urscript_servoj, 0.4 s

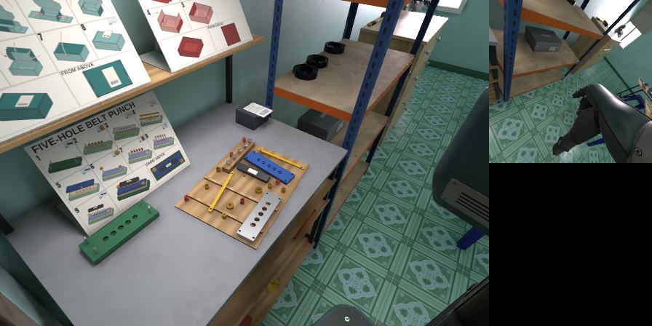R joints -42 4 61 132 35 -71 7, 160 -479 141, 1 0 -100, 70 -71 0, 72, tips 15 -12 123, 15 105 124, 7 44 75, -10 40 66, -22 39 60. Torso joints 813. Base. Camera 16 557 736, 60 -46 -66, -58 -81 3
servoj([-0.7244, 0.0724, 1.0692, 2.3121, 0.6187, -1.2324, 0.1149])
rq_move(64)
set_thumb([0.015, -0.012, 0.123])
set_index([0.015, 0.105, 0.124])
set_middle([0.007, 0.044, 0.075])
set_ring([-0.010, 0.040, 0.066])
set_little([-0.022, 0.039, 0.060])
set_torso([0.813])
set_base([0.000, 0.000, 0.0000])

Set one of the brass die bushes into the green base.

servoj([-0.7266, 0.0715, 1.0717, 2.3101, 0.6218, -1.2299, 0.1126])
set_index([0.015, 0.106, 0.124])
set_ring([-0.010, 0.040, 0.067])
set_little([-0.021, 0.039, 0.060])
set_base([0.040, 0.080, 0.2124])
